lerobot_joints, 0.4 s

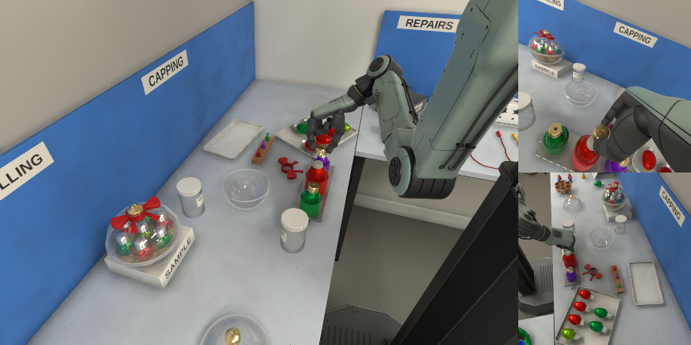R joints 79 3 103 41 -103 -55, 291 -330 176, 4 26 -96, 99 -14 1, 16, tips 19 30 148, 20 78 150, 8 54 76, -13 51 67. Torso joints 817. Base. Camera 275 452 713, 20 -74 -64, -97 -25 -1
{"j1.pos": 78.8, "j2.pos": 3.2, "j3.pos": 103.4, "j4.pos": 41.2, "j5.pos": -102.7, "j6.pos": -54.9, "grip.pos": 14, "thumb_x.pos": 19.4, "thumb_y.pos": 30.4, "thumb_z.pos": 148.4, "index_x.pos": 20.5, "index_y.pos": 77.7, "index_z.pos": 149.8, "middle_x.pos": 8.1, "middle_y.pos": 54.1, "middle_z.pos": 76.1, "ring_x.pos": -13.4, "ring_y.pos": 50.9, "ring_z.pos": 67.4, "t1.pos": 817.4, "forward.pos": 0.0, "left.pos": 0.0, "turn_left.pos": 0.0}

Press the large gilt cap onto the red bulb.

{"j1.pos": 79.7, "j2.pos": 3.0, "j3.pos": 102.8, "j4.pos": 40.6, "j5.pos": -101.2, "j6.pos": -55.0, "grip.pos": 1, "thumb_x.pos": 21.2, "thumb_y.pos": 46.0, "thumb_z.pos": 144.7, "index_x.pos": 22.6, "index_y.pos": 63.8, "index_z.pos": 145.8, "middle_x.pos": 8.1, "middle_y.pos": 54.1, "middle_z.pos": 76.0, "ring_x.pos": -13.4, "ring_y.pos": 50.7, "ring_z.pos": 67.6, "t1.pos": 817.4, "forward.pos": -0.1, "left.pos": 0.0, "turn_left.pos": 0.0}
